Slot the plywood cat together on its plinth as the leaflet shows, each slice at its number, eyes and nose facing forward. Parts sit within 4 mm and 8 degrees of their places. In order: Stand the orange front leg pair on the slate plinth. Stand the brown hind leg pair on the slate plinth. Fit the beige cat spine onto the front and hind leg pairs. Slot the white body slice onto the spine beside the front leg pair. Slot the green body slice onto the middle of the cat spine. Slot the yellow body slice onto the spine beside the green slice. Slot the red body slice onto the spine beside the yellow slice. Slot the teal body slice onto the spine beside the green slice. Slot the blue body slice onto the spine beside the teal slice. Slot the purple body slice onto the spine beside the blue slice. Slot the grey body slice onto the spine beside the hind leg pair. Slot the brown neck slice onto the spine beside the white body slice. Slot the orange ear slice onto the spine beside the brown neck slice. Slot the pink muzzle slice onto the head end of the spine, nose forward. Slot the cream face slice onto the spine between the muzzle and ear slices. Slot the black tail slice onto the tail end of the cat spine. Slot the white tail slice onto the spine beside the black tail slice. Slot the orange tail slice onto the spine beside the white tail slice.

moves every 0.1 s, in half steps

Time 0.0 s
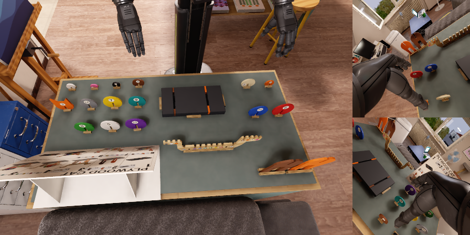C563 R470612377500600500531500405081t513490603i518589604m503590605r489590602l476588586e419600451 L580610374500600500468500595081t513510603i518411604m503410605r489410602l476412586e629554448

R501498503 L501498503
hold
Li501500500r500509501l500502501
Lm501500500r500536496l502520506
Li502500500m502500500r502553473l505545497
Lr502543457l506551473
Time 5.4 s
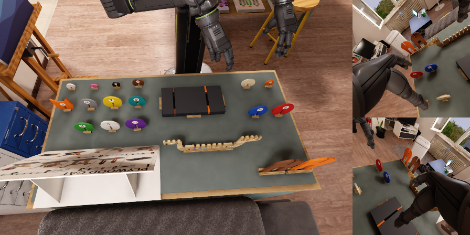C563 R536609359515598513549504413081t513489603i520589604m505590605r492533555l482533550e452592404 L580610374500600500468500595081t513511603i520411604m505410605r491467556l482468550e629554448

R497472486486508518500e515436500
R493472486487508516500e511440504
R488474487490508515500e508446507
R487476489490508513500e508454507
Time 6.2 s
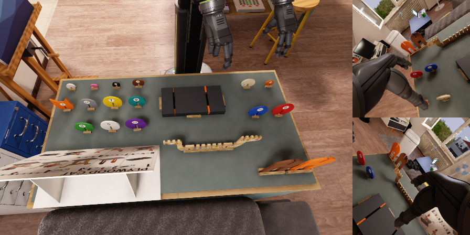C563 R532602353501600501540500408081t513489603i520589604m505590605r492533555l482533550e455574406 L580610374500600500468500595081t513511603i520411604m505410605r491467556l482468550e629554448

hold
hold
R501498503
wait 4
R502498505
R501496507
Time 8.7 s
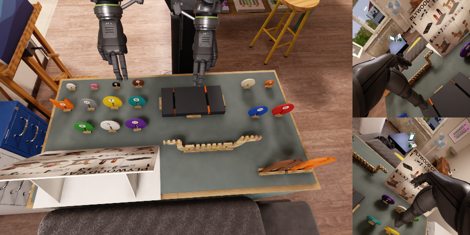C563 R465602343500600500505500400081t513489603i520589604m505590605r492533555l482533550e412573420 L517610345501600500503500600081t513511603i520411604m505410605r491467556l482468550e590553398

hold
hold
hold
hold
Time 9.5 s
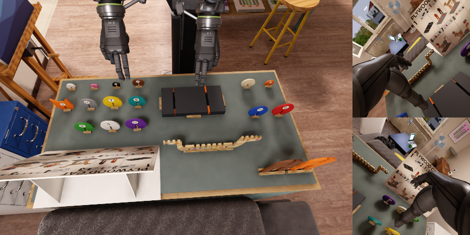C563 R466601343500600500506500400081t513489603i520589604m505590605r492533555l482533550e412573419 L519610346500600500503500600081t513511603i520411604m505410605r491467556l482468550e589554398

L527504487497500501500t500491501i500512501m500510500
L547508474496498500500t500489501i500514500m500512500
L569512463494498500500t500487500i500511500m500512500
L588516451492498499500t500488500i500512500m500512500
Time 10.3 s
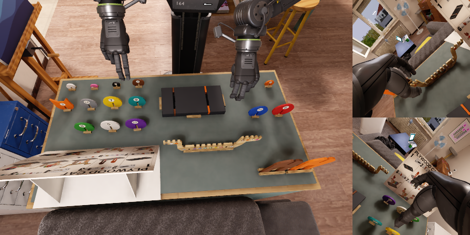C563 R466601343500600500506500400081t513489603i520589604m505590605r492533555l482533550e412573419 L546616329500600491501509600028t513482605i520443606m505440605r491467556l482468550e606560400

L611520439489496500500t500491500i500505500m500505500
L609520438489496500500t500497500m500505500e546534510
L609520438490498498500t500498500i500501500m500501500e538532508
L609520438490498498500t501490497i499506498m500507498r500499498l500499499e532532506
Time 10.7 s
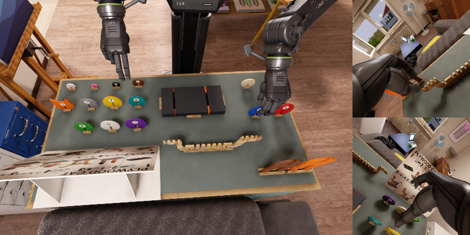C563 R466601343500600500506500400081t513489603i520589604m505590605r492533555l482533550e412573419 L566619317500599486499514599018t513476605i520446605m505446605r491467556l482468550e616566402

L609520438489496500500t500498500i500501500m500501500r500499499l500499500e528534505
L609520438489496500500t500492498i500504499m500504499
L607518437487496499500t499503501i501498501m500498501l500500501
L607518437487496499500
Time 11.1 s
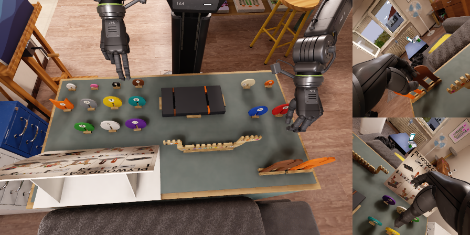C563 R466601343500600500506500400081t513489603i520589604m505590605r492533555l482533550e412573419 L586623305501598479497521598010t513471604i520449605m505448605r491466555l482467550e620573403

L607520437487496499500
L607520437489498500500i500499500e494540483
L604520440489498500500e486542475
L593516444489498500500
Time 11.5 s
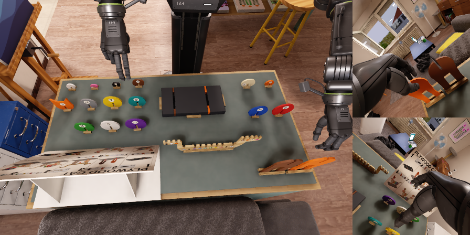C563 R466601343500600500506500400081t513489603i520589604m505590605r492533555l482533550e412573419 L605627293501596474496526596015t512474604i520447605m505447605r491466555l482467550e621580401

L582514451489496500500
L562510462
L542506476494498500500
L522502489
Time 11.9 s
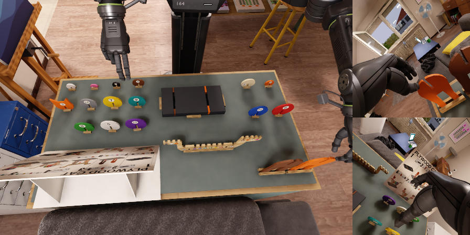C563 R466601343500600500506500400081t513489603i520589604m505590605r492533555l482533550e412573419 L617629286501595470494530595015t512474604i520447605m505447605r491466555l482467550e617588397

L508500497
hold
hold
hold
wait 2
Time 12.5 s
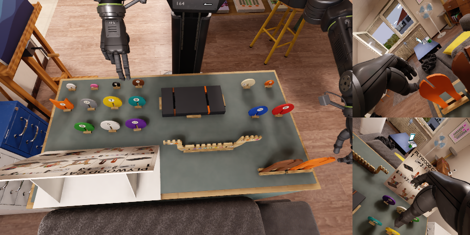C563 R466601343500600500506500400081t513489603i520589604m505590605r492533555l482533550e412573419 L617629285501595469494531595015t512474604i520447605m505447605r491466555l482467550e616589396

L495496507
hold
L497496507
hold
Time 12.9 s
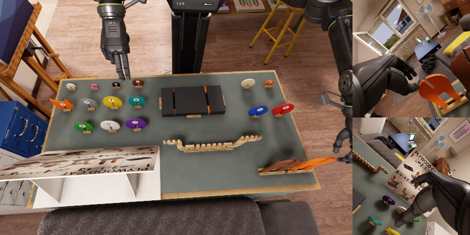C563 R466601343500600500506500400081t513489603i520589604m505590605r492533555l482533550e412573419 L617629286501595469494531595015t512474604i520447605m505447605r491466555l482467550e617588396

hold
hold
L497506501
L497516501
L498526499
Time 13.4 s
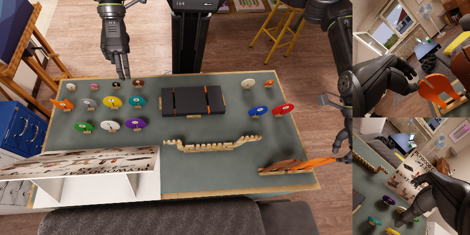C563 R466601343500600500506500400081t513489603i520589604m505590605r492533555l482533550e412573419 L617630286501595469494531595015t512474604i520447605m505447605r491466555l482467550e617589396

L498530499499500497500
L499532502
L499530504t500497500i500503500m500503500
L499528504t500495500i500505500m500505500
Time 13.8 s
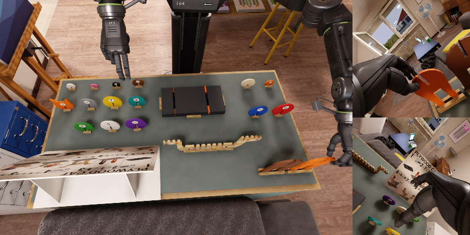C563 R466601343500600500506500400081t513489603i520589604m505590605r492533555l482533550e412573419 L617636285502595469495531595014t512474604i520448605m505448606r491466555l482467550e616592395

L499522504i500505500m500506500
L499516504t500495500i500505500m500506500
L499508504t500496500i500505500m500506500
L499504504t500501500i500506500m500501499
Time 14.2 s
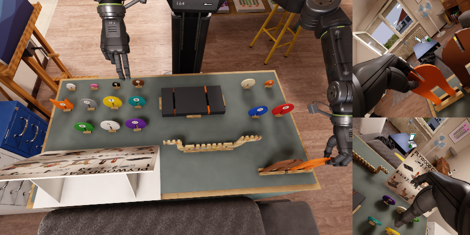C563 R466601343500600500506500400081t513489603i520589604m505590605r492533555l482533550e412573419 L617640285502595469495531595004t512469605i521453606m505453606r491466555l482467550e615594395

Lt501496499i499502499m500503498l500500499
Lt501490497i498503498m500504498r500500498l500500498
L500498504t502484494i498505496m499506497
Li499505497m499504498r500500498l501500498
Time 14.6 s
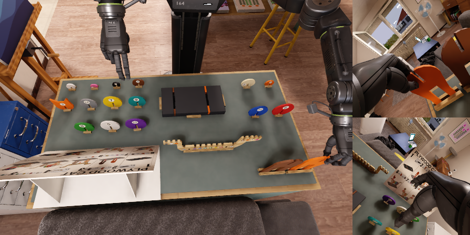C563 R466601343500600500506500400081t513489603i520589604m505590605r492533555l482533550e412573419 L616640285503595469495531595003t512471605i520455606m505456605r492466554l482467549e615594395

L500494504t502485495i499504497r500500498l501499498
L499482504t502488496m500506497r500500498
L498472506
L496464509500504500500t502489496m500507496r500500498l500500498
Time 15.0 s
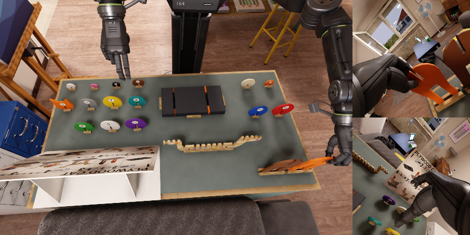C563 R466601343500600500506500400081t513489603i520589604m505590605r492533555l482533550e412573419 L617638285503595469495531595002t512468604i520454605m505454605r492466552l482466547e616593395

L493460517500508500500e512476509
L485458533500516500500
L472460549503526499500t501489496m499506498r500500498l500500498
L457464569503534497500
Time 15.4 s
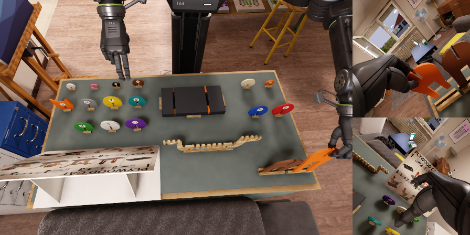C563 R466601343500600500506500400081t513489603i520589604m505590605r492533555l482533550e412573419 L614631289500595469503531595002t513469604i520454605m505455605r492466550l482466545e621588399

L445468579503540497500
L437474587503542497500t500489496r500499499l500499499
L434480586504544500500
L429486586505544498500
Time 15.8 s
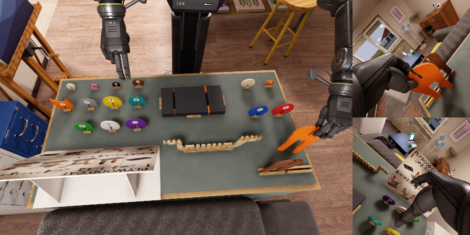C563 R466601343500600500506500400081t513489603i520589604m505590605r492533555l482533550e412573419 L604626303495596472527529592002t513469604i520454605m505455605r492465548l482465543e632585409

L428486583505544498500
L424488582503544497500r500499499e522502526
L423490579504546500500e515498521
L420494576504546500500e510502513
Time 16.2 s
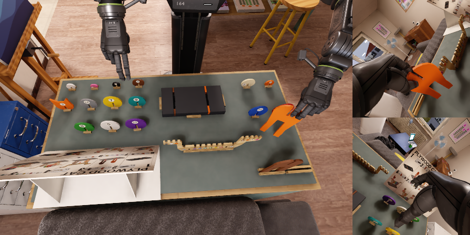C563 R466601343500600500506500400081t513489603i520589604m505590605r492533555l482533550e412573419 L590625318490596476552526582002t513469604i520454605m505455605r492464547l482465543e637585416

L417494573505544498500
L414496569505544498500
L411496566503544497500
L410498563505544498500
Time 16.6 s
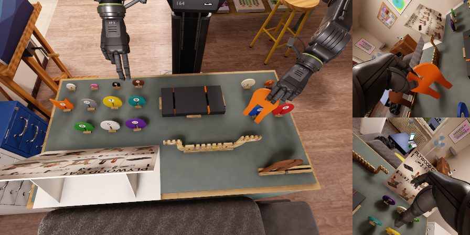C563 R466601343500600500506500400081t513489603i520589604m505590605r492533555l482533550e412573419 L575624330486597481572523565002t513469604i520454605m505455605r492464547l482465543e637586416

L409500561505544498500
L408500558505544498500e477498471
L406502557503544497500e472494467
L409502556503544497500
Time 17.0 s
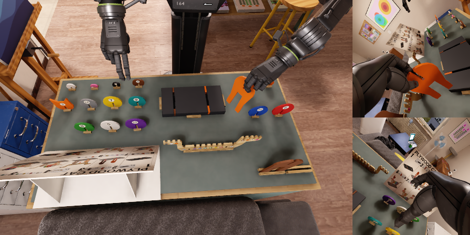C563 R466601343500600500506500400081t513489603i520589604m505590605r492533555l482533550e412573419 L559624340483598488588520544002t513469604i520454605m505455605r492464547l482465543e634586412

L409504556503544499500
L411508555504544500500t499489496m500506497
L417512553503540499500
L430522545503536497500e461508463
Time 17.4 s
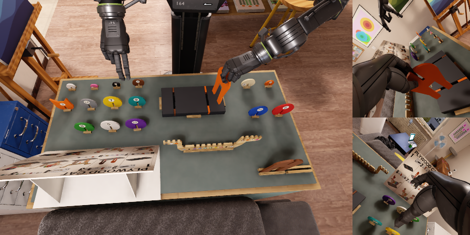C563 R466601343500600500506500400081t513489603i520589604m505590605r492533555l482533550e412573419 L543626350482598494596518519002t512469604i520454605m505455605r492464547l482465543e628587405

L448528533503528499500e467510470
L470530520503518499500
L487528510502510501500
L498518506
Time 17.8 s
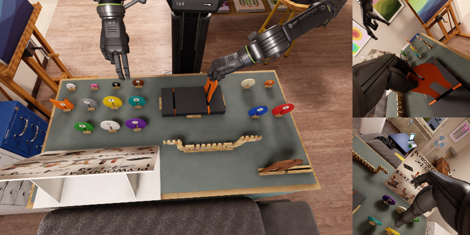C563 R466601343500600500506500400081t513489603i520589604m505590605r492533555l482533550e412573419 L535631354483599498598517506002t512469604i520454605m505455605r492464547l482465543e623589401

hold
hold
hold
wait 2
L502500501
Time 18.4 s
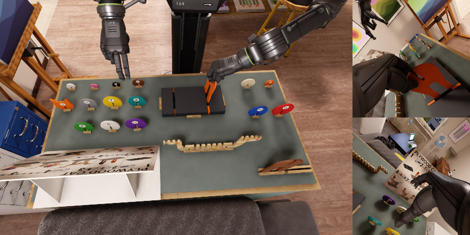C563 R466601343500600500506500400081t513489603i520589604m505590605r492533555l482533550e412573419 L535632355483598499598517506002t512469604i520454605m505455605r492464547l482465543e623589401

L504500500
hold
hold
hold
L499498502
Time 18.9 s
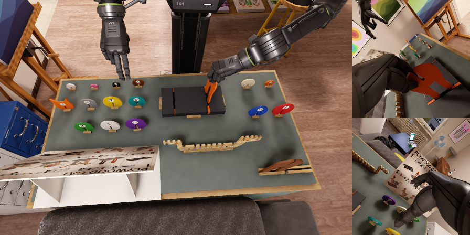C563 R466601343500600500506500400081t513489603i520589604m505590605r492533555l482533550e412573419 L536632354483598499598517506002t512469604i520454605m505455605r492464547l482465543e624590401

L497498501499504497500
L496498500495508496500
L494500500495510496500
L494502500495510496500
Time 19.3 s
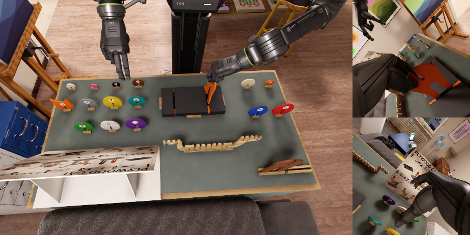C563 R466601343500600500506500400081t513489603i520589604m505590605r492533555l482533550e412573419 L535632354485599497599515501002t512469604i520454605m505455605r492464547l482465543e622589400

L496504500497506497500
L500508500
L501510503
L501512503
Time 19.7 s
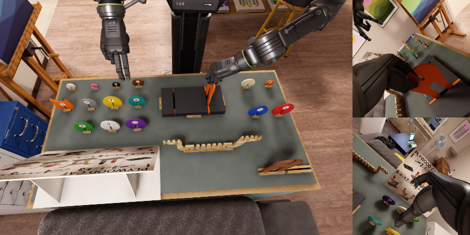C563 R466601343500600500506500400081t513489603i520589604m505590605r492533555l482533550e412573419 L535634354486599496599514499002t512469604i520454605m505455605r492464547l482465543e621590399

L501510503i500504498m499506496
L501510503
L499510502
L499512502
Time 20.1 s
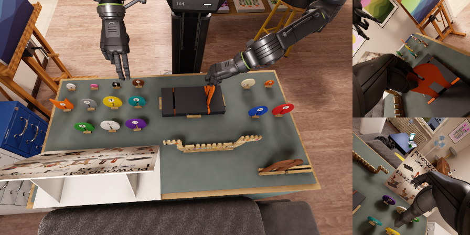C563 R466601343500600500506500400081t513489603i520589604m505590605r492533555l482533550e412573419 L535636354486599497599514499002t512469604i521454605m505455604r492464547l482465543e621591399

L501512503
L501510503
L501506503
hold
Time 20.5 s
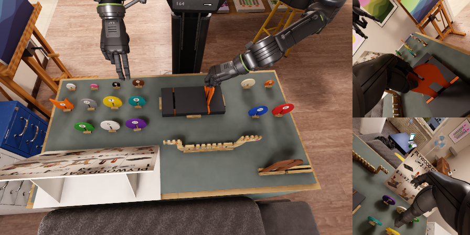C563 R466601343500600500506500400081t513489603i520589604m505590605r492533555l482533550e412573419 L535638354486599497599514499002t512469604i521454605m505455604r492464547l482465543e621592399

hold
hold
Lt500494499i499502500m500503499
Lt500499500i500501500m500501500
Lt500501500i500499500m500499500
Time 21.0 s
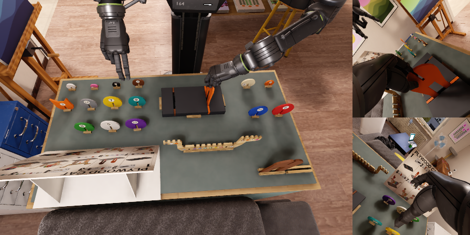C563 R466601343500600500506500400081t513489603i520589604m505590605r492533555l482533550e412573419 L535638354486599496599514499003t512470605i521454605m505455605r492464547l482465543e621592399

Lt500501499i500498499m500498499
Lt500502499i500497499m500498499
L501496503t500503500i500497500m500497500
L501486503t500503500i500496500m500496500
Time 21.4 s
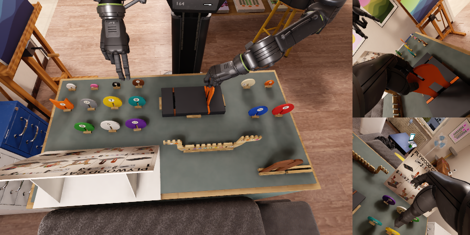C563 R466601343500600500506500400081t513489603i520589604m505590605r492533555l482533550e412573419 L535638354486599496599514499008t512472604i521451604m505452604r492464547l482465543e621592399

L501474503i500497501m500496501r500501504l500500502
L501464503m500497501r500501503l500502504e494478498
L501460503i500499501m500498501r500502504l500501503e494478498
L502458501500496500500r500501504l501501504
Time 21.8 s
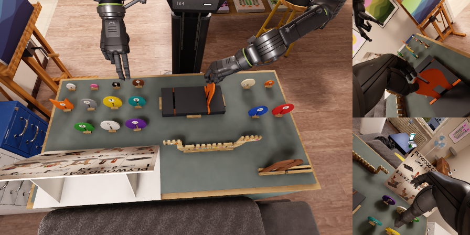C563 R466601343500600500506500400081t513489603i520589604m505590605r492533555l482533550e412573419 L535632354486599497599514499014t512474604i521448606m505448605r492466551l482466546e621589399

L506460496499490502500i499499500l501501503
L518466481497482501500r500499503
L530472467497474503500r500500502l500500501
L540478453497466503500l500500501
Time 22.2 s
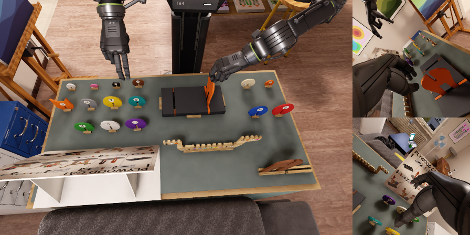C563 R466601343500600500506500400081t513489603i520589604m505590605r492533555l482533550e412573419 L538626349485599493598515511014t512474604i520447605m505448605r492466555l482467549e623586401

L548486444499460504500t501500500m500499500
L552494439499458504500e514490514
L555498438496458505500
L555500438494456504500
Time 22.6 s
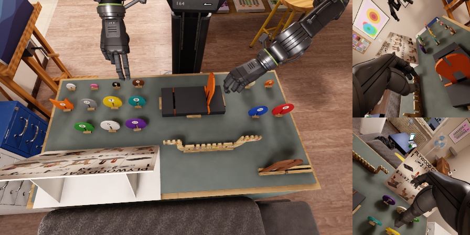C563 R466601343500600500506500400081t513489603i520589604m505590605r492533555l482533550e412573419 L548625338485598488592518536015t513474604i520447605m505447605r492466555l482467550e626585404

L555502438496456505500
L553502437497456503500
L553504437497458503500
L553504437497458503500e494488498
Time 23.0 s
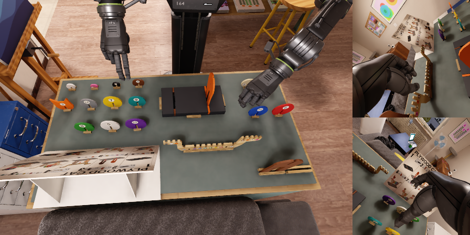C563 R466601343500600500506500400081t513489603i520589604m505590605r492533555l482533550e412573419 L558626326486598483578521559015t513474604i520447605m505447605r492466555l482467550e627584405

L555506438497458503500
L554504440494456504500
L552504439494456504500
L552502439495456502500
